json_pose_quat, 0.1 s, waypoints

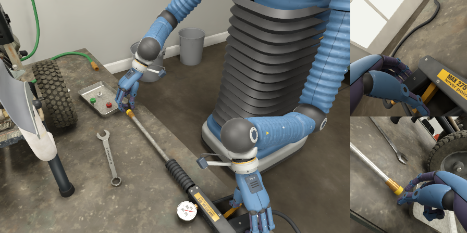R 690 -101 32, 0 -2 -100, 100 5 0, 14, tips 24 51 142, 23 92 142, 1 67 144, -8 29 61. L 633 489 29, 0 0 -100, -14 -99 0, 73, tips 15 3 142, 23 -84 142, 6 -84 142, -10 -86 137. Camera 945 675 676, -38 -64 -67, -86 51 -1
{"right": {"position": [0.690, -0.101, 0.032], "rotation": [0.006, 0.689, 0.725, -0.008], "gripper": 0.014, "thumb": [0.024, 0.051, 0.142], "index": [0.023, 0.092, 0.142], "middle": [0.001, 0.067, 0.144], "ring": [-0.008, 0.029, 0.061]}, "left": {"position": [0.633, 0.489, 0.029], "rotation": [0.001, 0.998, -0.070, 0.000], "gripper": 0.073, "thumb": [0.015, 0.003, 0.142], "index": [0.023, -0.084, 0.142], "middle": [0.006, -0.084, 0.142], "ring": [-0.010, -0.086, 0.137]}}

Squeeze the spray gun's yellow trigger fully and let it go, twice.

{"right": {"position": [0.682, -0.112, 0.086], "rotation": [0.005, 0.687, 0.727, -0.006], "thumb": [0.025, 0.051, 0.142], "middle": [0.001, 0.068, 0.144]}, "left": {"rotation": [0.001, 0.997, -0.074, 0.000], "gripper": 0.054, "thumb": [0.015, -0.007, 0.144], "index": [0.023, -0.077, 0.141], "middle": [0.006, -0.081, 0.142], "ring": [-0.010, -0.079, 0.137]}}
